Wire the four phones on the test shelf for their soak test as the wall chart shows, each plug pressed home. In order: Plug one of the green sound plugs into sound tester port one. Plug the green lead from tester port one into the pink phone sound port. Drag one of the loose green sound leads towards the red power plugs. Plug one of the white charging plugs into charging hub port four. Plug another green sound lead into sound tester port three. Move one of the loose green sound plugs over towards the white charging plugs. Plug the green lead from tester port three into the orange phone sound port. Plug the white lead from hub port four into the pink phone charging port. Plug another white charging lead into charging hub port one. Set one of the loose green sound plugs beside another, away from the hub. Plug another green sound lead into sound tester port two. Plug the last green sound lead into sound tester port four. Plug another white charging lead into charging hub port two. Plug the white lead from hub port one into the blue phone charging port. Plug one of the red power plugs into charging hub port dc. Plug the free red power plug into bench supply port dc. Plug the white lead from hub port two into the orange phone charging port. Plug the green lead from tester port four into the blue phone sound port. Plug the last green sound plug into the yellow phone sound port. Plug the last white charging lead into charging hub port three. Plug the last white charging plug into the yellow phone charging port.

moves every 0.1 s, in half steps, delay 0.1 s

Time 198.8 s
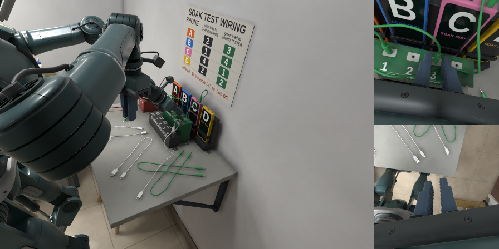C534 R477581370501600502575501434013e475536295 L512623457566563541551501414018e418551468

R544552519490588513500e516500532 L428446476495502506495
R548554522494590515500e519510528 L407442485492506513500
R550556522496590516500e518516522 L394446498490510519500
R550558522500590516500e516520516 L386448509489512523500
R552556522502590514500 L384452513487514523500
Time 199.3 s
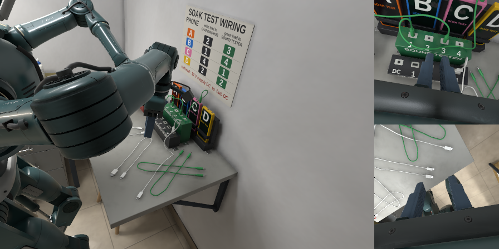C534 R489595375486599500503500400040e479537303 L491609454562570535548501412013e405536477

R552556522505590513500 L384452513487514523500
R550556522509588513500 L384454515489514523500e385472541
R550556522511590511500e508542485 L381454517491514525500e381482535
R550554522513592510500 L381454517491514525500e382498533
R548552522515592508500e503542476 L381454517491516525500e386510529
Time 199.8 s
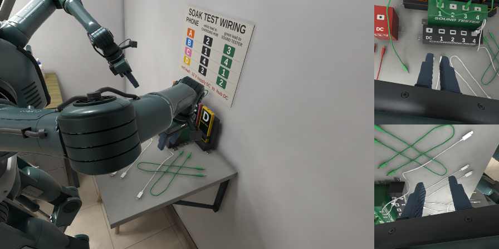C534 R504611381481596521427500432040e483546303 L459596458549585520536501407013e374526490

R546552521516590504500e501536476 L381454517491516527500e391520524
R544552519516592502500e498530480 L381454517493516529500e399526517
R542548519516592500500e500524486 L384456515492518531500e414530510
R536542516517584496500 L404464511493518529500e443522504
R531536514515574494500e504514502 L428472510495516530500e470514503
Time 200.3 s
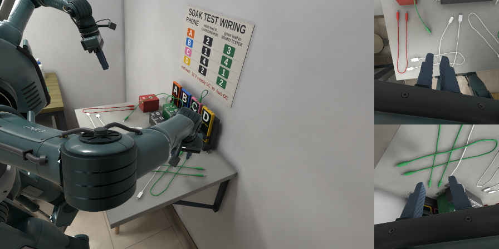C534 R517626386506591542401500512040e483554298 L428583463529595508522501403013e346532496

R527532513513570493500e507534505 L449480508497514526500e491512505
R525530511511572493500e511550509 L469488507498512520500e506508505
R525526511511572491500e512560517 L483494504498508516500e512500503
R523528509509576489500e516562532 L494498503499504510500e510498501
R523530507508584487500
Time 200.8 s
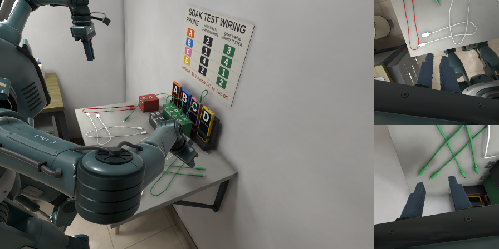C534 R524635389539584536431501572040e486565300 L415578465509600502510501401013e343535497

R519528508508582485500e522532573 L500500500500500502500
R515524506506572485500e519522581
R512524503503550490500
R510522501503524494500
R506516499
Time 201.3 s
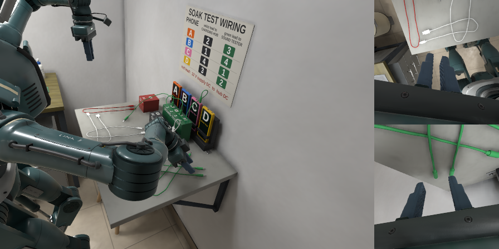C534 R528643391564577505490501599040e491574318 L415579465507600502510501401013e344535497

hold
hold
R502502500500500500479
R514508502
R528516501500502500500
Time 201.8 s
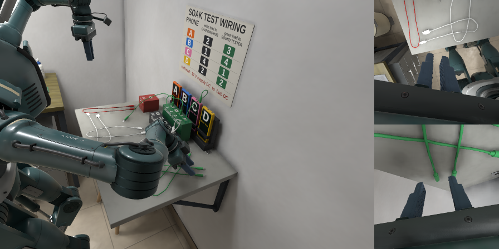C534 R529645391565576504493501600040e491575319 L415578465507600502510501401013e344535497

R534520502500502502500
R530520501500502502500
R520520502
R508520501
R502512500
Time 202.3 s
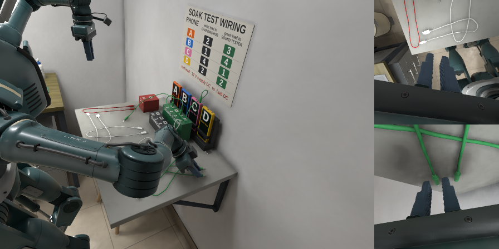C534 R537650391564577503495501600019e491578322 L415578465507600502510501401013e344535497

R502506498
hold
L500500500
R500502500500500500481
hold
hold
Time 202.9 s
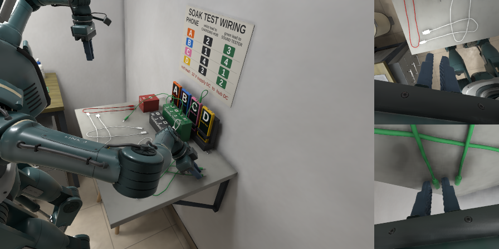C534 R537651391564576503495501600014e491579322 L415578465507600502510501401013e344535497

hold
hold
hold
R498486500
R494464501500498500500
R484436500500492500500e500464480
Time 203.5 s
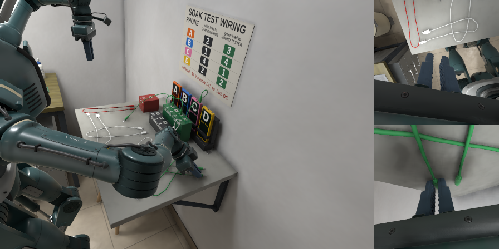C534 R537651391564577503495501600008e491579322 L415578465507600502510501401013e344535497

R472422501500480500500e498452466
R457434503500456500500
R445456506498436500500
R436470511500426500500
R428478516500424502500
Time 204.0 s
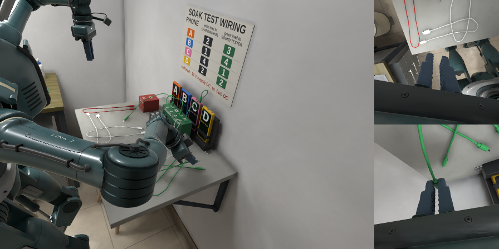C534 R527634392561577522464501593008e489569309 L415578465507600502510501401013e344535497

R420484517500424502500e478482447
R413488518500426500500e481478456
R409490518500426500500
R407492520500426502500
R405492521500426502500
